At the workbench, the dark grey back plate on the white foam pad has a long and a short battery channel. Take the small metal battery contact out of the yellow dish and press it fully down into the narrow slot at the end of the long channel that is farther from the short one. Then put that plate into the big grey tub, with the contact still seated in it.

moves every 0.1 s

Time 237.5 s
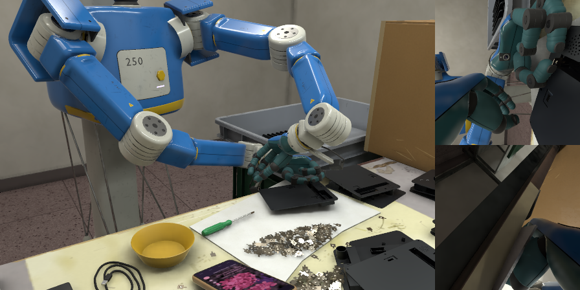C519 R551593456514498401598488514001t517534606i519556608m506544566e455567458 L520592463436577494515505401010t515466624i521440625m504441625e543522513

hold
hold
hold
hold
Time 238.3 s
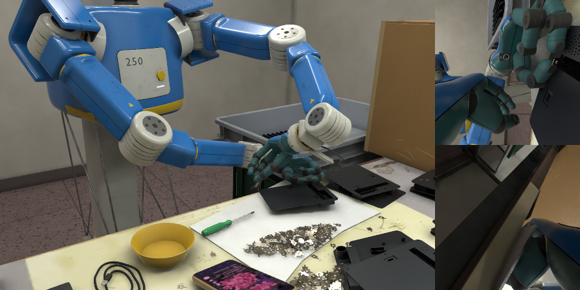C519 R551593456514498401598488514001t517534606i519556608m506544566e455567458 L520592463436577494515505401010t515466624i521440625m504441625e543522513

hold
hold
Rt501501500
hold
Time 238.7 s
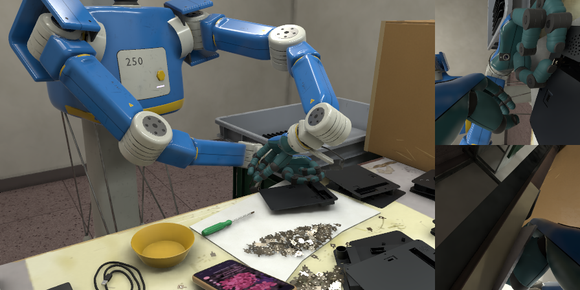C519 R551593456514498401598488514001t518534606i519556608m506544566e455567458 L520592463436577494515505401010t515466624i521440625m504441625e543522513

Rt500501500
hold
hold
hold
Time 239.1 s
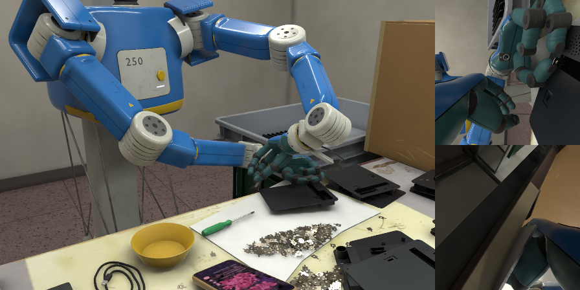C519 R551593456514498401598488514000t517535606i519556608m506544566e455567458 L520592463436577494515505401010t515466624i521440625m504441625e543522513

hold
hold
hold
Rt501500500
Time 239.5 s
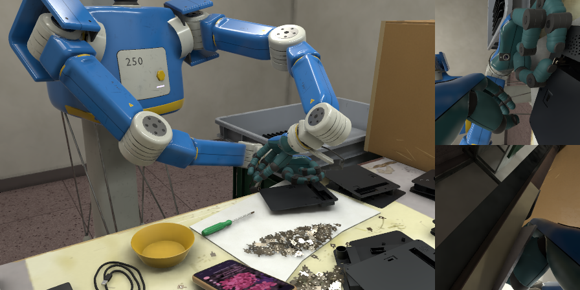C519 R551593456514498401598488514000t517535606i519556608m506544566e455567458 L520592463436577494515505401010t515466624i521440625m504441625e543522513

hold
hold
hold
Rt500499500
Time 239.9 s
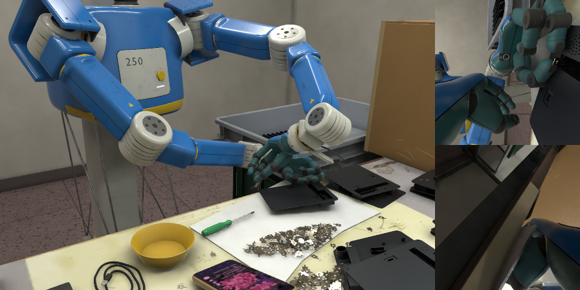C519 R551593456514498401598488514000t518535606i519556608m506544566e455567458 L520592463436577494515505401010t515466624i521440625m504441625e543522513

hold
hold
R499498500500498500500
R499498500499495500500
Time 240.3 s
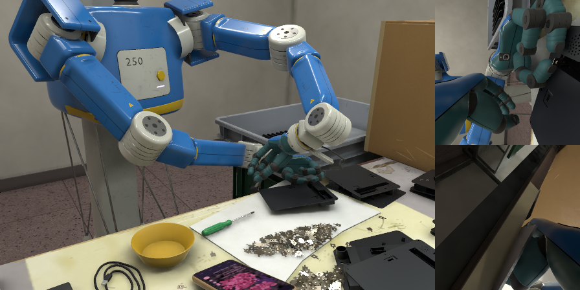C519 R551593456515498401598488515001t518534606i519556608m506544566e455567458 L520592463436577494515505401010t515466624i521440625m504441625e543522513

hold
hold
R500499500
hold
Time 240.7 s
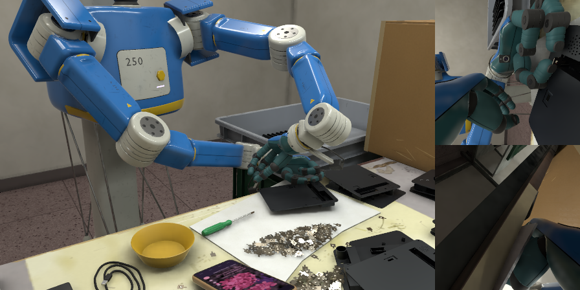C519 R551593456518497402598488518001t518534606i519556608m506544566e454567456 L520592463436577494515505401010t515466624i521440625m504441625e543522513

Rt500501500
hold
hold
hold
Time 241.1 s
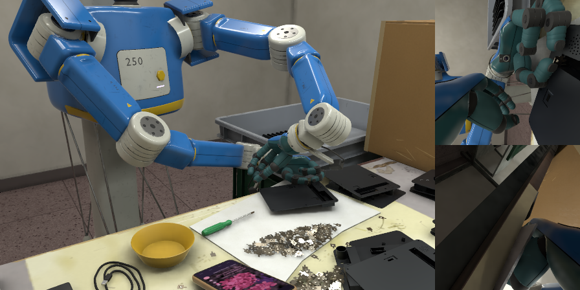C519 R551593456518497402598488518001t517534606i519556608m506544566e454567456 L520592463436577494515505401010t515466624i521440625m504441625e543522513

hold
hold
hold
hold
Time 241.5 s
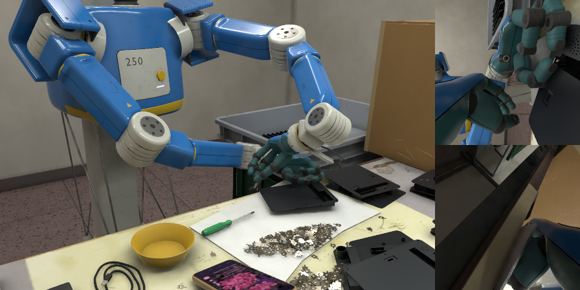C519 R551593456518497402598488518001t517534606i519556608m506544566e454567456 L520592463436577494515505401010t515466624i521440625m504441625e543522513

Rt500499499i500502500
Rt500498499
Ri499503500
hold
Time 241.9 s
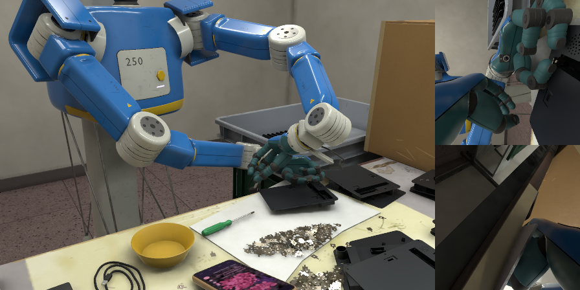C519 R551593456518497402598488518003t517533605i518558608m506544566e454567456 L520592463436577494515505401010t515466624i521440625m504441625e543522513

Ri500501500
Ri500499500
Rt501500501i500501500m500500508
Rt501502500i501498499m500500506
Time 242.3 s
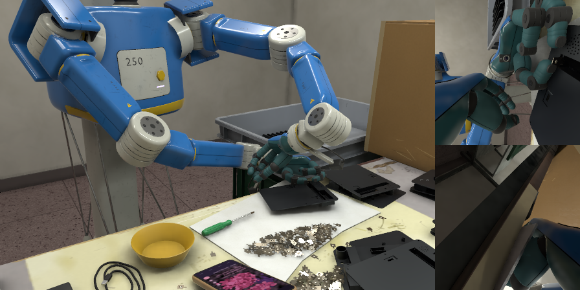C519 R551593456518497402598488518004t517532606i518559608m506544568e454567456 L520592463436577494515505401010t515466624i521440625m504441625e543522513

Rt501503499m500500501
Ri500497499m500500497
Rm500500497
Rt500501500i499500500m500500497
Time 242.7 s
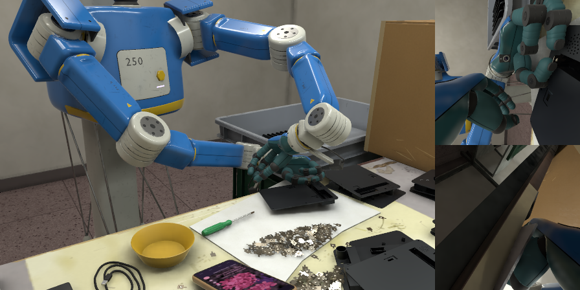C519 R551593456518497402598488518001t518534605i519556607m507544569e454567456 L520592462436577494515505401010t515466624i521440625m504441625e543522513

Ri500502500m500500498
Rm499500500
Ri500502501m500500502
hold
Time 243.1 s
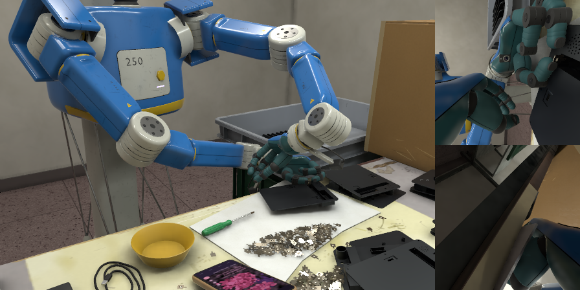C519 R551593456518497402598488518001t518535605i519558607m506544568e454567456 L520592463436577494515505401010t515466624i521440625m504441625e543522513

Rt500499501m500500502
Rm500500502
Rm500500502
Rm500500502
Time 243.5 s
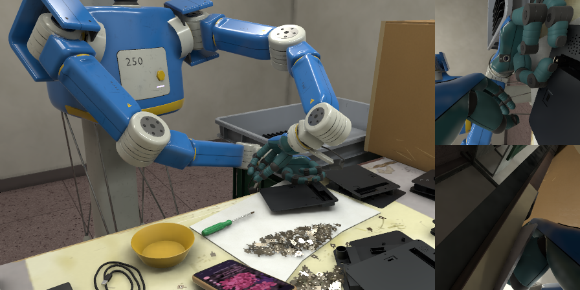C519 R551593456518497402598488518002t517534606i519559608m506544571e454567456 L520592463436577494515505401010t515466624i521440625m504441625e543522513

hold
hold
Rm500500501
hold
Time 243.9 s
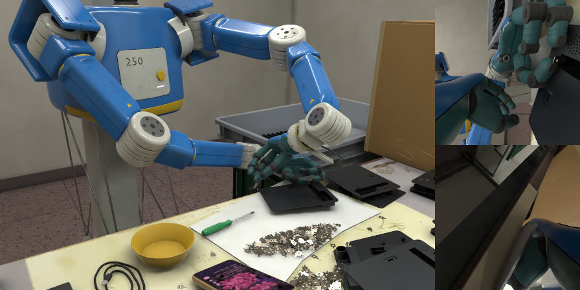C519 R551593456518497402598488518002t517534606i519559608m506544572e454567456 L520592463436577494515505401010t515466624i521440625m504441625e543522513

hold
hold
hold
hold
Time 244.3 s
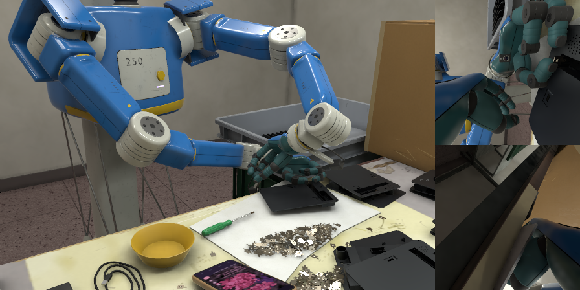C519 R551593456518497402598488518002t517534606i519559608m506543573e454567456 L520592463436577494515505401010t515466624i521440625m504441625e543522513

hold
hold
hold
hold
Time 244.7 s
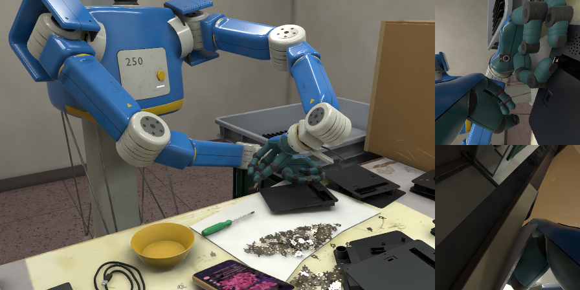C519 R551593456518497402598488518002t517534606i519559608m506543573e454567456 L520592463436577494515505401010t515466624i521440625m504441625e543522513

hold
hold
hold
hold
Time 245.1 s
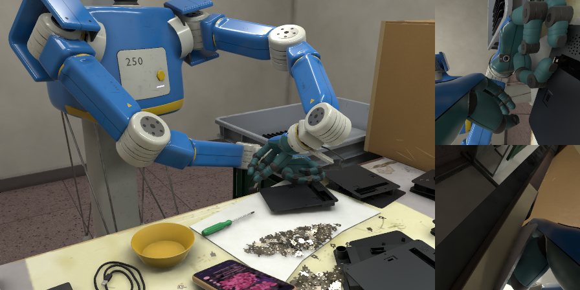C519 R551593456518497402598488518002t517534606i519559608m506543573e454567456 L520592463436577494515505401010t515466624i521440625m504441625e543522513

hold
hold
hold
hold
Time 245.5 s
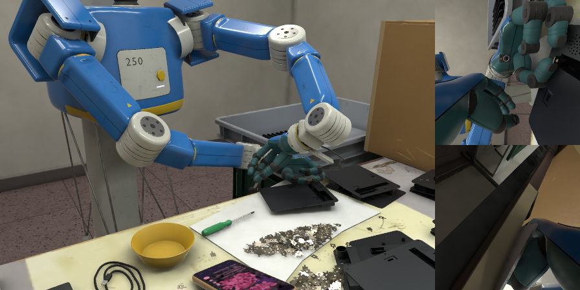C519 R551593456518497402598488518002t517534606i519559608m506543573e454567456 L520592463436577494515505401010t515466624i521440625m504441625e543522513

hold
hold
hold
hold
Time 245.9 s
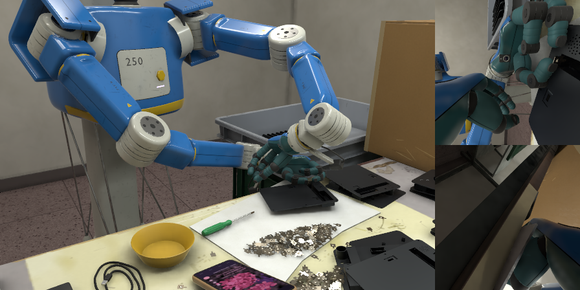C519 R551593456518497402598488518002t517534606i519559608m506543573e454567456 L520592463436577494515505401010t515466624i521440625m504441625e543522513

hold
hold
hold
hold
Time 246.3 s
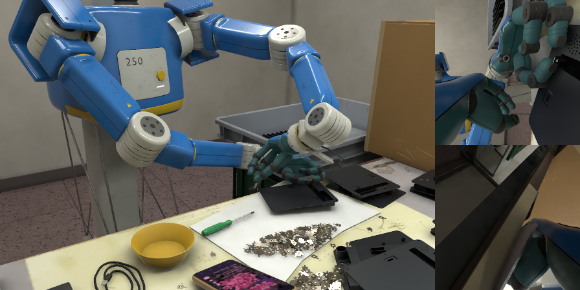C519 R551593456518497402598488518002t517534606i519559608m506543573e454567456 L520592463436577494515505401010t515466624i521440625m504441625e543522513

R500498501
hold
hold
R500499500
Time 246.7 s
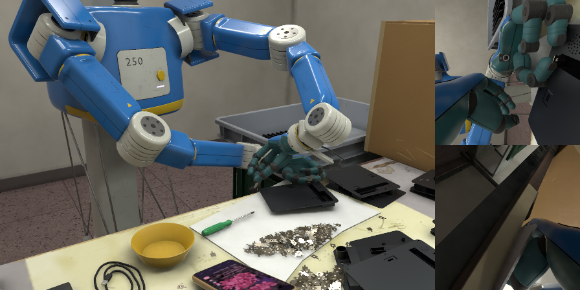C519 R552593456518497402598488518002t517534606i519559608m506543573e454567456 L520592463436577494515505401010t515466624i521440625m504441625e543522513

hold
hold
hold
hold
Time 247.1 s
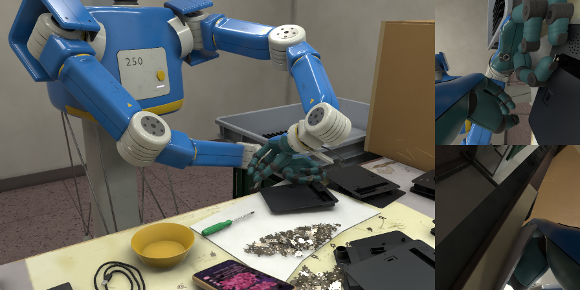C519 R552593456518497402598488518003t517534606i519559608m506543573e454567457 L520592463436577494515505401010t515466624i521440625m504441625e543522513

Rm500500501
Rt500499500i499502500
Rt500498500i499503500m500500501
Rm500500501
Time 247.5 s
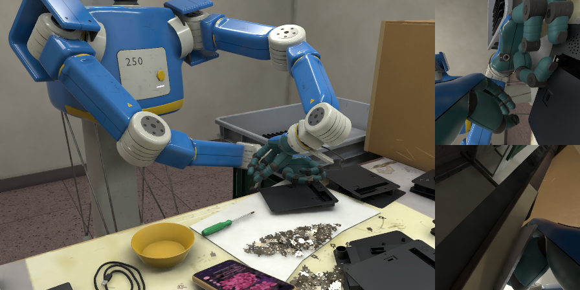C519 R552593456518497402598488518004t517533606i518561608m506543573e454567457 L520592463436577494515505401010t515466624i521440625m504441625e543522513

hold
Rt501499500
hold
hold
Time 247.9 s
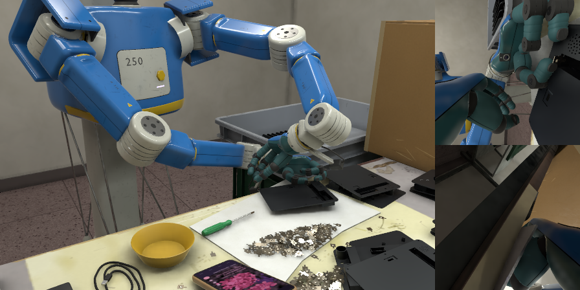C519 R552593456518497402598488518006t517532606i518562608m506543574e454567457 L520592463436577494515505401010t515466624i521440625m504441625e543522513

hold
hold
hold
hold
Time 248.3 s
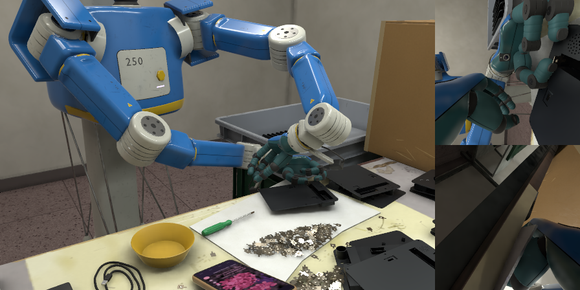C519 R552593456518497402598488518006t517532606i518562608m506543574e454567457 L520592463436577494515505401010t515466624i521440625m504441625e543522513

hold
hold
hold
hold
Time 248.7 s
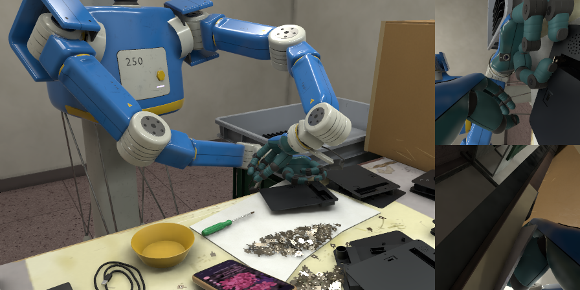C519 R552593456518497402598488518006t517532606i518562608m506543574e454567457 L520592463436577494515505401010t515466624i521440625m504441625e543522513

hold
Rt501500501
hold
hold
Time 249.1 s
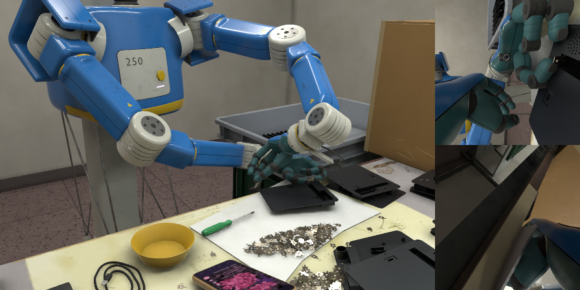C519 R552593456518497402598488518006t517532607i518562608m506543574e454567457 L520592463436577494515505401010t515466624i521440625m504441625e543522513

hold
hold
Rt501500500
hold
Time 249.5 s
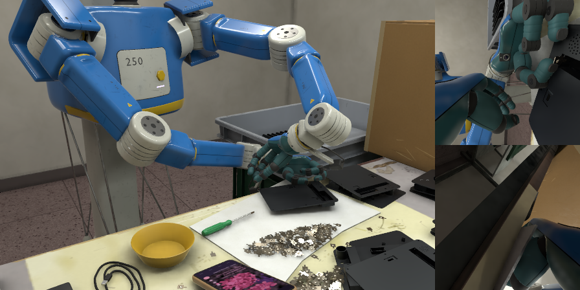C519 R552593456518497402598488518006t518532607i518562608m506543574e454567457 L520592463436577494515505401010t515466624i521440625m504441625e543522513

hold
hold
hold
Rt501500499
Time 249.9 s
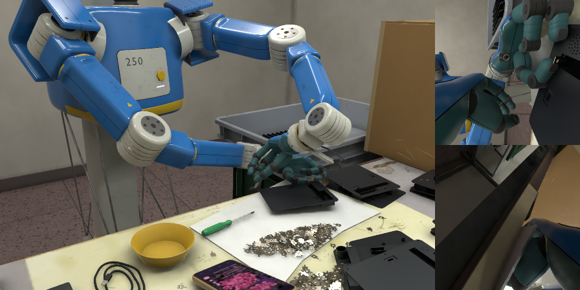C519 R552593456518497402598488518006t518532607i518562608m506543574e454567457 L520592463436577494515505401010t515466624i521440625m504441625e543522513

hold
hold
hold
hold
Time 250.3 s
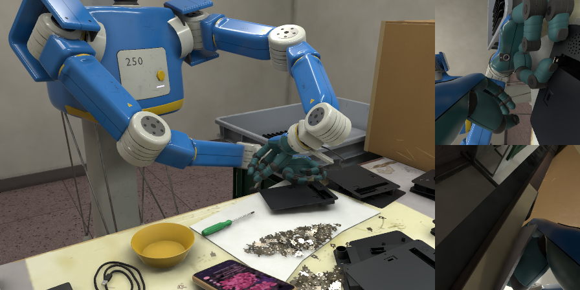C519 R552593456518497402598488518006t518532606i518562608m506543574e454567457 L520592463436577494515505401010t515466624i521440625m504441625e543522513

hold
hold
hold
hold
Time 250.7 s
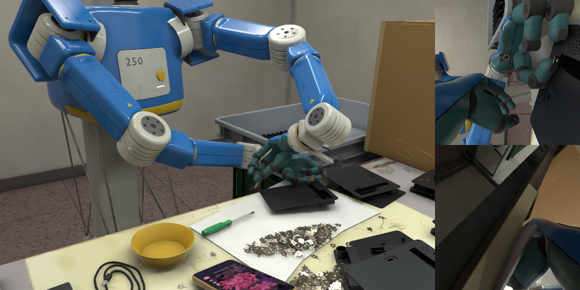C519 R552593456518497402598488518006t518532606i518562608m506543574e454567457 L520592463436577494515505401010t515466624i521440625m504441625e543522513

Rt500500501
hold
hold
hold
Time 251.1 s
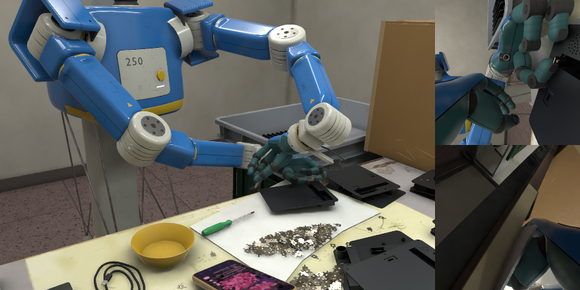C519 R552593456518497402598488518006t517532607i518562608m506543574e454567457 L520592463436577494515505401010t515466624i521440625m504441625e543522513

hold
hold
Rt501500500
hold
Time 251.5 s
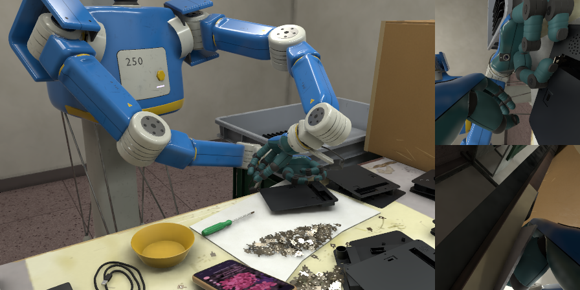C519 R552593456518497402598488518006t517532607i518562608m506543574e454567457 L520592463436577494515505401010t515466624i521440625m504441625e543522513

hold
Rt501500499
hold
hold
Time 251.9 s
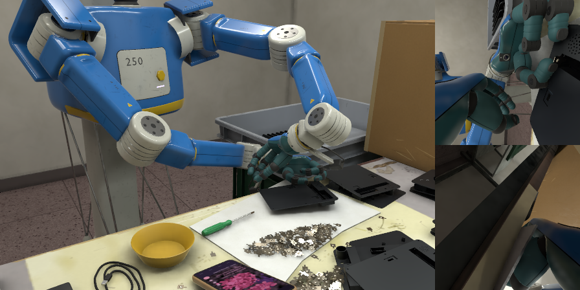C519 R552593456518497402598488518006t518532606i518562608m506543574e454567457 L520592463436577494515505401010t515466624i521440625m504441625e543522513

hold
hold
hold
hold
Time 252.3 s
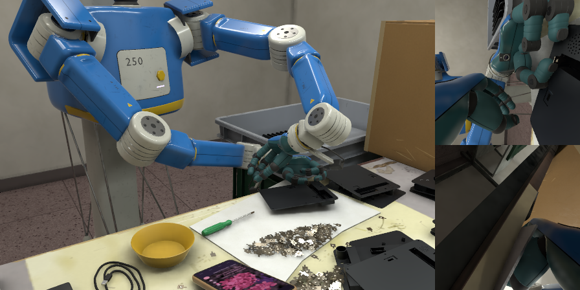C519 R552593456518497402598488518006t518532606i518562608m506543574e454567457 L520592463436577494515505401010t515466624i521440625m504441625e543522513

hold
hold
hold
Rt500500501
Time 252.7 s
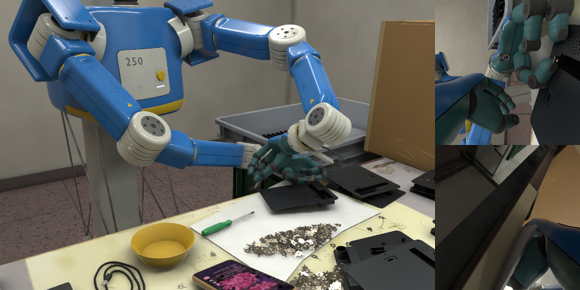C519 R552593456518497402598488518006t518532606i518562608m506543574e454567457 L520592463436577494515505401010t515466624i521440625m504441625e543522513

hold
hold
hold
hold
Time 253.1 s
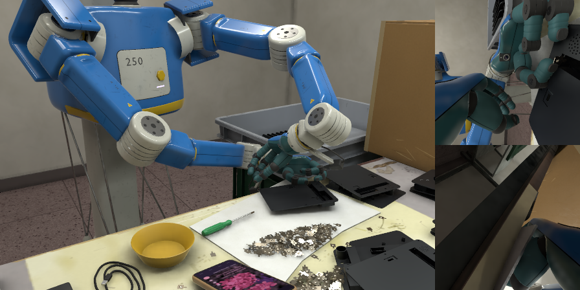C519 R552593456518497402598488518006t517532607i518562608m506543574e454567457 L520592463436577494515505401010t515466624i521440625m504441625e543522513

hold
Rt501500500
hold
hold
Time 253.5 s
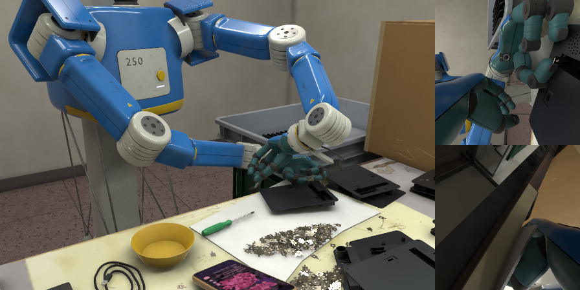C519 R552593456518497402598488518006t518532607i518562608m506543574e454567457 L520592463436577494515505401010t515466624i521440625m504441625e543522513

Rt501500499
hold
hold
hold
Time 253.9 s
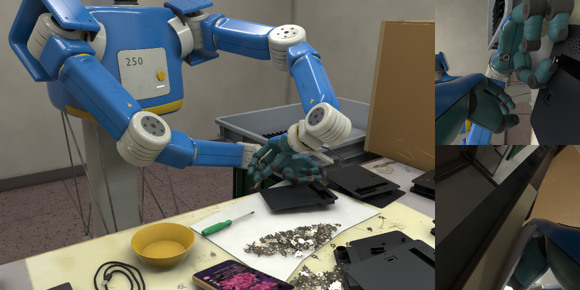C519 R552593456518497402598488518006t518532606i518562608m506543574e454567457 L520592463436577494515505401010t515466624i521440625m504441625e543522513

hold
hold
hold
hold
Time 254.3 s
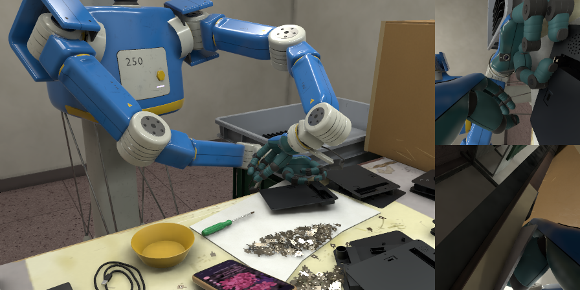C519 R552593456518497402598488518006t518532606i518562608m506543574e454567457 L520592463436577494515505401010t515466624i521440625m504441625e543522513

hold
hold
Rt500500501
hold
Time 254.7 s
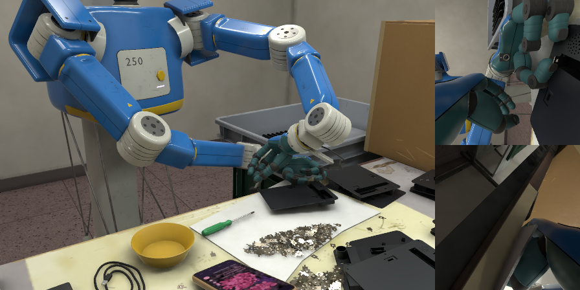C519 R552593456518497402598488518006t518532606i518562608m506543574e454567457 L520592463436577494515505401010t515466624i521440625m504441625e543522513

hold
hold
hold
hold
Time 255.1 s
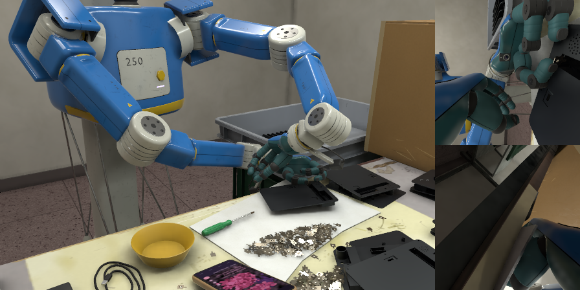C519 R552593456518497402598488518006t517532607i518562608m506543574e454567457 L520592463436577494515505401010t515466624i521440625m504441625e543522513

Rt501500500
hold
Rt501500499
hold
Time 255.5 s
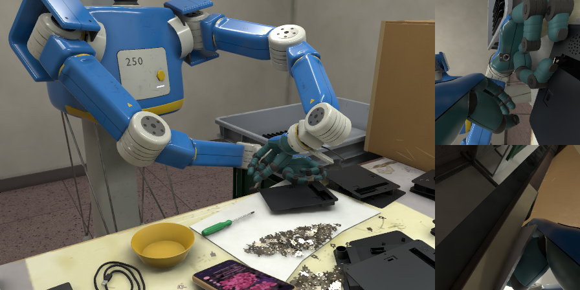C519 R552593456518497402598488518006t518532607i518562608m506543574e454567457 L520592463436577494515505401010t515466624i521440625m504441625e543522513

hold
hold
hold
Rt500501500
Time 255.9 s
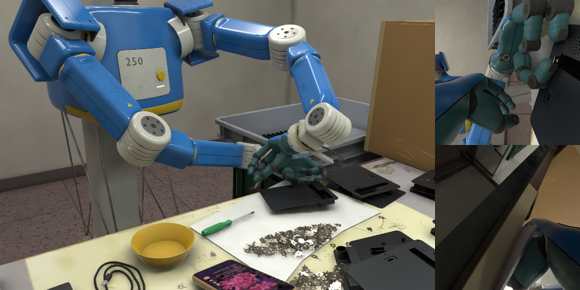C519 R552593456518497402598488518006t518532606i518562608m506543574e454567457 L520592463436577494515505401010t515466624i521440625m504441625e543522513

hold
hold
hold
hold
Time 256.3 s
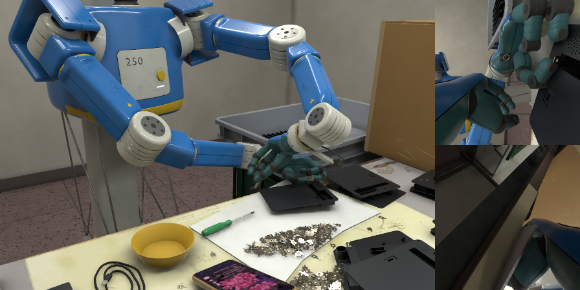C519 R552593456518497402598488518006t517532606i518562608m506543574e454567457 L520592463436577494515505401010t515466624i521440625m504441625e543522513

Rt501500500
hold
hold
hold
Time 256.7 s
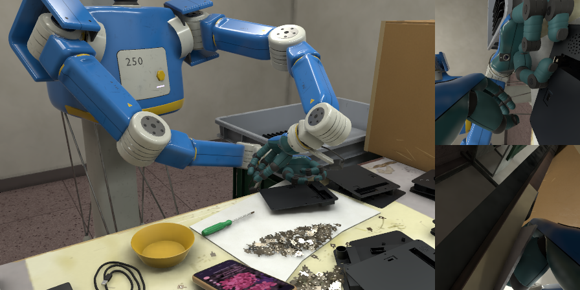C519 R552593456518497402598488518006t518532606i518562608m506543574e454567457 L520592463436577494515505401010t515466624i521440625m504441625e543522513

hold
hold
hold
hold
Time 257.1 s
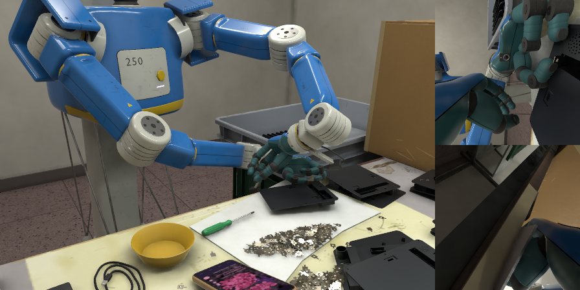C519 R552593456518497402598488518006t518532606i518562608m506543574e454567457 L520592463436577494515505401010t515466624i521440625m504441625e543522513

hold
hold
hold
hold
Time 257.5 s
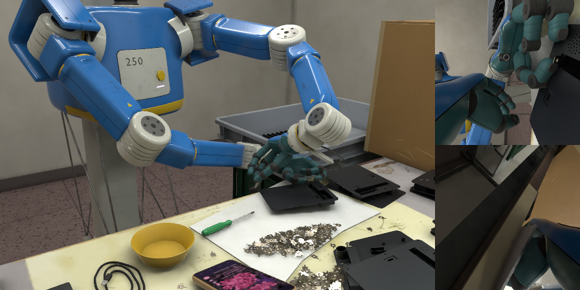C519 R552593456518497402598488518006t518532606i518562608m506543574e454567457 L520592463436577494515505401010t515466624i521440625m504441625e543522513

hold
hold
Rt500500501
hold
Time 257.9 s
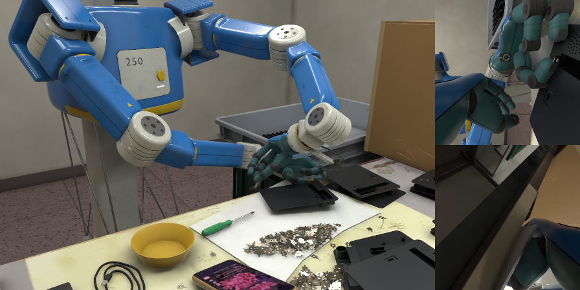C519 R552593456518497402598488518006t518532606i518562608m506543574e454567457 L520592463436577494515505401010t515466624i521440625m504441625e543522513

hold
Rt501500500
hold
hold
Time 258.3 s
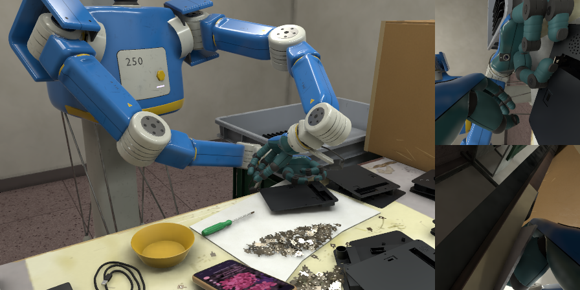C519 R552593456518497402598488518006t517532607i518562608m506543574e454567457 L520592463436577494515505401010t515466624i521440625m504441625e543522513

hold
hold
hold
Rt501499499
